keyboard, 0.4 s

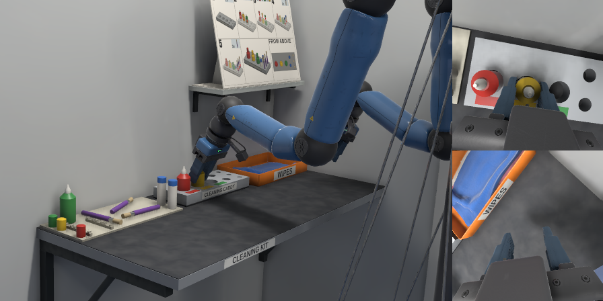R 329 420 1986, -33 91 26, 92 24 31, 50. L -57 457 1791, -36 89 27, 60 0 80, 36. Base. Camera 517, 1 21 98, 100 -5 0

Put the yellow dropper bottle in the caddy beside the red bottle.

L> f2 x10
